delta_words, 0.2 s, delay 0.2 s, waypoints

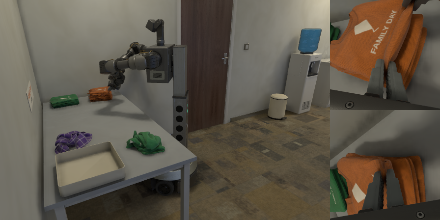R -583 565 2197, -62 78 7, 77 58 26, 7. L -552 568 2069, -67 59 45, 74 54 39, 6. Base. Camera 1454, -1 36 93, 100 2 0

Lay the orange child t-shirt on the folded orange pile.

R right 8 down 14 away 3 tipaway 0 close 1 L right 9 down 13 away 2 tipaway 0 close 1
